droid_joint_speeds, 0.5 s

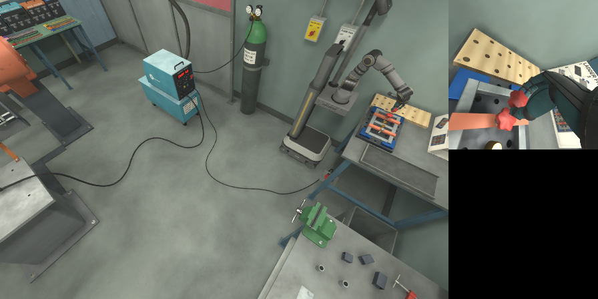R joints 86 11 68 112 31 59 -93, 425 -36 311, 1 1 -100, 52 85 1, 34, tips 13 16 104, 18 63 105, 3 62 105. Torso joints 490. Base. Camera 87 -1642 1325, -36 43 -83, 78 62 -2

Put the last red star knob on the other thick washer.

[-0.16, 0.60, -0.42, -0.70, -0.49, 0.41, -0.11, 0.76, 0.000, 0.000, 0.000, 0.000, 0.000, 0.000, 0.000, 0.000, 0.000, 0.000, 0.000, 0.000, 0.000]
